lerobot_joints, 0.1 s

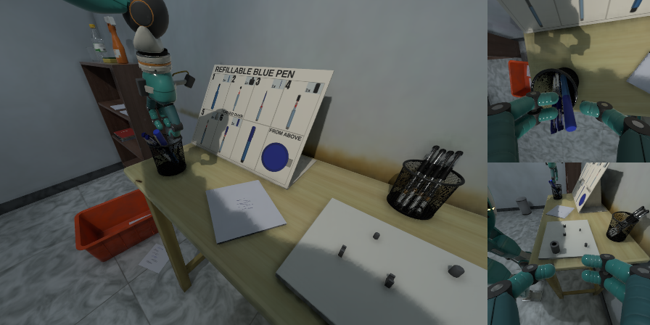R joints 111 73 -147 96 -156 -52 -50, 423 -234 159, 2 85 -53, 100 -2 1, 34, tips 0 -26 129, 12 25 131, -12 25 131. L joints 38 101 -47 116 80 -71 119, 351 490 127, 4 19 -98, -7 -98 -20, 28, tips 0 23 130, 12 -21 130, -12 -22 131. Torso joints 473. Base. Head 43 32. Camera 173 61 297, 62 58 -52, 68 -73 0
{"right_j1.pos": 111.1, "right_j2.pos": 73.5, "right_j3.pos": -146.8, "right_j4.pos": 96.5, "right_j5.pos": -156.3, "right_j6.pos": -52.4, "right_j7.pos": -50.2, "right_grip.pos": 27, "right_thumb_x.pos": 0.0, "right_thumb_y.pos": -26.4, "right_thumb_z.pos": 129.0, "right_index_x.pos": 11.5, "right_index_y.pos": 24.9, "right_index_z.pos": 130.8, "right_middle_x.pos": -11.5, "right_middle_y.pos": 24.8, "right_middle_z.pos": 130.5, "left_j1.pos": 38.0, "left_j2.pos": 101.0, "left_j3.pos": -46.6, "left_j4.pos": 115.9, "left_j5.pos": 80.1, "left_j6.pos": -70.6, "left_j7.pos": 119.4, "left_grip.pos": 22, "left_thumb_x.pos": 0.0, "left_thumb_y.pos": 23.2, "left_thumb_z.pos": 130.0, "left_index_x.pos": 11.5, "left_index_y.pos": -21.3, "left_index_z.pos": 130.3, "left_middle_x.pos": -11.5, "left_middle_y.pos": -21.9, "left_middle_z.pos": 131.0, "t1.pos": 472.7, "forward.pos": 0.0, "left.pos": 0.0, "turn_left.pos": 0.0, "pan.pos": 43.1, "tilt.pos": 31.5}

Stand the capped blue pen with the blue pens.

{"right_j1.pos": 111.1, "right_j2.pos": 73.5, "right_j3.pos": -146.8, "right_j4.pos": 96.5, "right_j5.pos": -156.3, "right_j6.pos": -52.4, "right_j7.pos": -50.2, "right_grip.pos": 27, "right_thumb_x.pos": 0.0, "right_thumb_y.pos": -26.3, "right_thumb_z.pos": 129.1, "right_index_x.pos": 11.5, "right_index_y.pos": 25.2, "right_index_z.pos": 130.9, "right_middle_x.pos": -11.5, "right_middle_y.pos": 24.9, "right_middle_z.pos": 130.4, "left_j1.pos": 38.4, "left_j2.pos": 102.3, "left_j3.pos": -46.0, "left_j4.pos": 116.8, "left_j5.pos": 81.4, "left_j6.pos": -71.1, "left_j7.pos": 119.3, "left_grip.pos": 22, "left_thumb_x.pos": 0.0, "left_thumb_y.pos": 23.1, "left_thumb_z.pos": 130.0, "left_index_x.pos": 11.5, "left_index_y.pos": -21.7, "left_index_z.pos": 130.5, "left_middle_x.pos": -11.5, "left_middle_y.pos": -21.7, "left_middle_z.pos": 131.1, "t1.pos": 472.8, "forward.pos": 0.0, "left.pos": 0.0, "turn_left.pos": 0.0, "pan.pos": 43.0, "tilt.pos": 31.5}
